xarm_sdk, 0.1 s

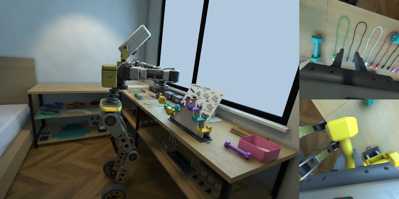R 366 -31 154, -2 0 -100, 99 -12 -2, 25. L 421 271 179, 0 0 -100, -20 98 0, 32. Base. Camera -77 -1226 471, 27 93 -25, 96 -26 8
right.set_servo_cartesian([366.0, -30.9, 154.0, -178.8, 0.1, 83.1])
right.set_gripper_position(190)
left.set_servo_cartesian([420.6, 270.8, 179.3, -179.9, 0.0, -168.6])
left.set_gripper_position(251)
base.move(0.0, 0.0, 0.0)

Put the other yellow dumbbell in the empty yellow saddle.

right.set_servo_cartesian([380.1, -71.9, 187.0, -178.3, 0.2, 76.6])
right.set_gripper_position(2)
left.set_servo_cartesian([420.1, 270.7, 179.3, -179.9, 0.0, -168.6])
